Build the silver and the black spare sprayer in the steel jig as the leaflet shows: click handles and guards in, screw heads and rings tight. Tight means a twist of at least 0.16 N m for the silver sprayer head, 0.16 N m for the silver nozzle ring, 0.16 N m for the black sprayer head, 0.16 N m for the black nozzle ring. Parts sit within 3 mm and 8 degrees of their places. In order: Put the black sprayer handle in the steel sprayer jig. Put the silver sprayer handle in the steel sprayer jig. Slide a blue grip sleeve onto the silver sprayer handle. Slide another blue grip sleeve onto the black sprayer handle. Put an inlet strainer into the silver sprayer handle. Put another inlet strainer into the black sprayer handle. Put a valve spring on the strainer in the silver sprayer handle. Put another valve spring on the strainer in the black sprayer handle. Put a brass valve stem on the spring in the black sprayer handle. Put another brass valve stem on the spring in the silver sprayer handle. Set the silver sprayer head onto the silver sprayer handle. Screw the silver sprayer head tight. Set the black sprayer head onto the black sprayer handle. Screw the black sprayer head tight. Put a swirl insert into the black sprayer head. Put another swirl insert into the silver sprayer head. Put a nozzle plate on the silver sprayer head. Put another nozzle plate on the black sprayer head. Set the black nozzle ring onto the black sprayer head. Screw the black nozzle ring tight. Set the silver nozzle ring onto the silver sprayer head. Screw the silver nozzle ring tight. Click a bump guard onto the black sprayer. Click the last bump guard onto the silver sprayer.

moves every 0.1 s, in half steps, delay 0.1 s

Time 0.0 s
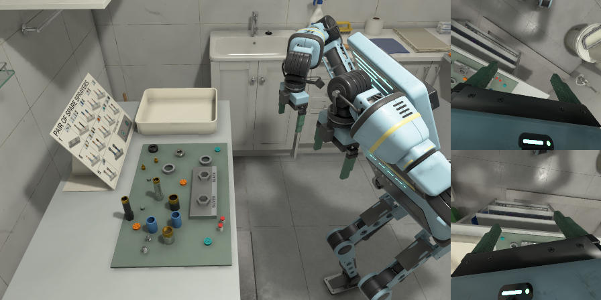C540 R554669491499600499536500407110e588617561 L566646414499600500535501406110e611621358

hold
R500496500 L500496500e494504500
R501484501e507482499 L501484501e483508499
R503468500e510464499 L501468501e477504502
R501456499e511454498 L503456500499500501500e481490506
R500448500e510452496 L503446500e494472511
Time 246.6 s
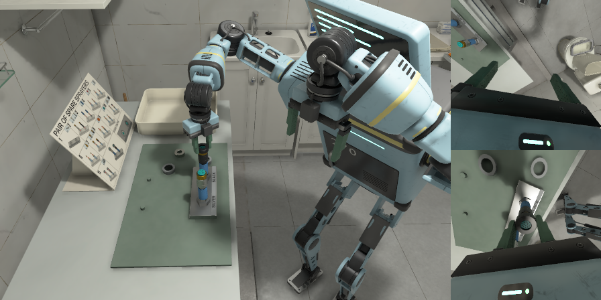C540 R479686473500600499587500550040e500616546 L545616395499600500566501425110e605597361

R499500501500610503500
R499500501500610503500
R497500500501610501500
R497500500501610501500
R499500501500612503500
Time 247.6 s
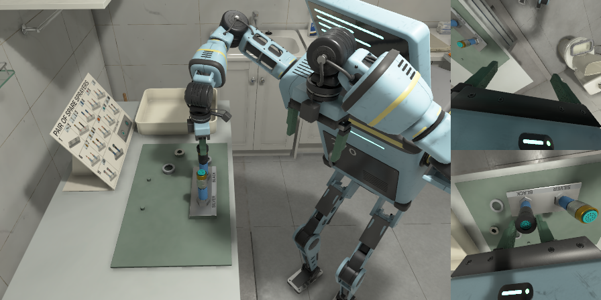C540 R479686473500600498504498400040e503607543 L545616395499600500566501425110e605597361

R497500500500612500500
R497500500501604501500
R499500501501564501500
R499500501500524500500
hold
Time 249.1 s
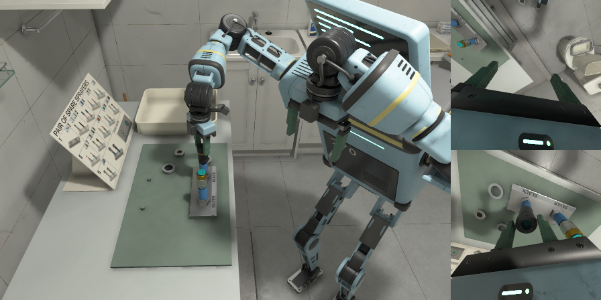C540 R478686473500600498557499418046e502610544 L545616395499600500566501425110e605597361

R500500500500388500500
R500502500500388500500
R500500500500388500500
R500500500500390500500
R500500500500390500500
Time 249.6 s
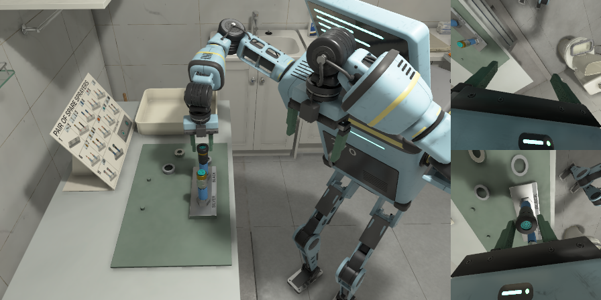C540 R478686473500600498598500518046e501615546 L545616395499600500566501425110e605597361

R500500500500388500500
R500500500500388500500
R500500500500388500500
R500500500500388500500
R501500499500388500500
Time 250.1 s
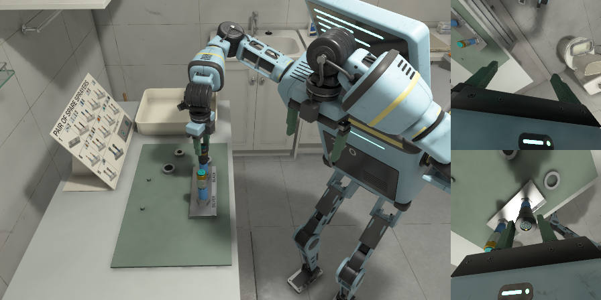C540 R478686473500600499534501594046e500617546 L545616395499600500566501425110e605597361

R500500500500390500500
R500502500500388500500
R500500500500402500489e497514503
R500500500500480500500
R500500500500564500500
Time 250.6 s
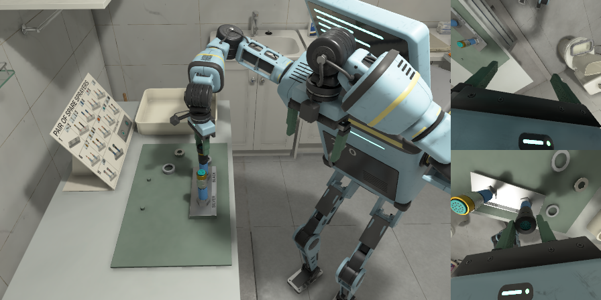C540 R478686473500600499446501584040e500620547 L545617395499600500566501425110e605598361

R500502500500606500500
R500500500500612500500
R500500500500612500500
R500500500500612500500
R500500500500612500500
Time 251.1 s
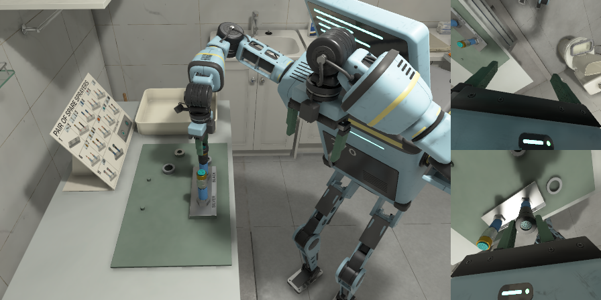C540 R478686473500600499538501592040e500618546 L545616395499600500566501425110e605598361

R500500500501612501500e500496497
R500500500501612501500
R500500500499612501500
R500500500499612501500
R497500500501612501500
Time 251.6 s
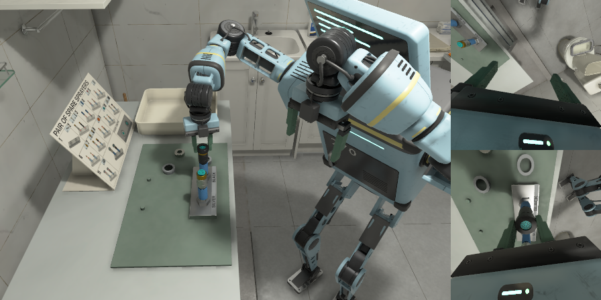C540 R479686473500600498599500514040e501616546 L545616395499600500566501425110e605598361

R497500500501612501500
R497500500500612503500
R497500500500612503500
R497500500501612501500
R497500500501612501500
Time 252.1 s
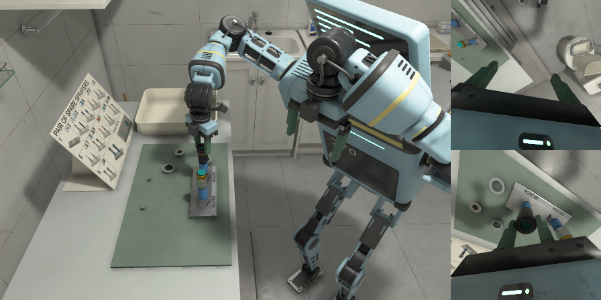C540 R479686473500600499562499421039e502611544 L545616395499600500566501425110e605598361

R497500500500612503500
R497500500500612503500
R497500500500612500500
R497500500500612500500
R496500501501604501500
